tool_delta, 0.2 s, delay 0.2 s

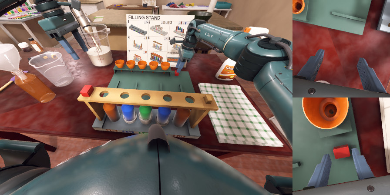R 196 340 524, -14 99 0, 9 1 100, 40. L -277 190 410, 19 98 -3, -10 -1 -100, 64. Base. Head 5 50. Camera 394, 0 76 65, 100 0 0

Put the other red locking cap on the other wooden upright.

R499500508500500500500 B500500500
